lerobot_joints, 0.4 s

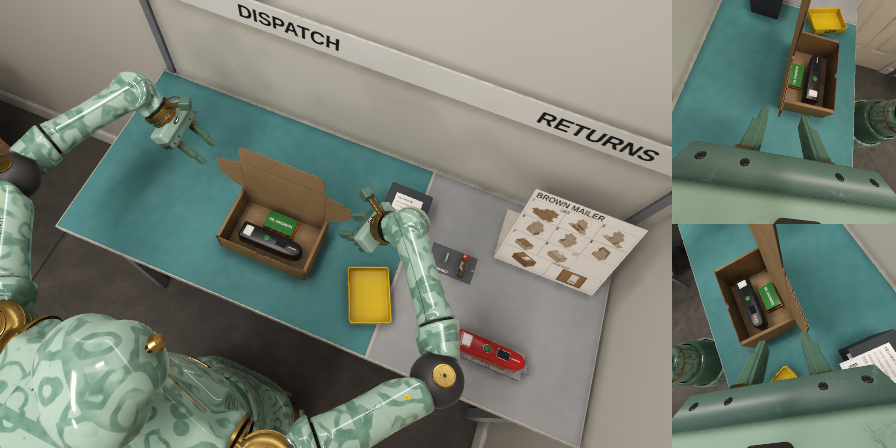R joints 90 46 -89 82 134 -72 -30, 566 -182 208, 11 58 -81, 98 -21 -2, 45. L joints 91 42 -88 64 150 -86 -48, 590 217 224, 3 -64 -77, -100 -4 -1, 42. Torso joints 362. Base. Camera 157 -275 1235, 36 11 -93, 41 -91 5
{"right_j1.pos": 90.0, "right_j2.pos": 46.2, "right_j3.pos": -89.2, "right_j4.pos": 81.8, "right_j5.pos": 134.2, "right_j6.pos": -72.0, "right_j7.pos": -30.1, "right_grip.pos": 41, "left_j1.pos": 90.8, "left_j2.pos": 42.4, "left_j3.pos": -88.1, "left_j4.pos": 64.4, "left_j5.pos": 149.6, "left_j6.pos": -85.8, "left_j7.pos": -48.0, "left_grip.pos": 39, "t1.pos": 362.1, "forward.pos": 0.0, "left.pos": 0.0, "turn_left.pos": 0.0}

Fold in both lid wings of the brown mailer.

{"right_j1.pos": 88.9, "right_j2.pos": 35.3, "right_j3.pos": -83.5, "right_j4.pos": 56.2, "right_j5.pos": 149.3, "right_j6.pos": -91.2, "right_j7.pos": -47.9, "right_grip.pos": 41, "left_j1.pos": 90.8, "left_j2.pos": 42.5, "left_j3.pos": -88.1, "left_j4.pos": 64.7, "left_j5.pos": 149.6, "left_j6.pos": -85.8, "left_j7.pos": -47.9, "left_grip.pos": 39, "t1.pos": 362.1, "forward.pos": 0.0, "left.pos": 0.1, "turn_left.pos": 0.0}
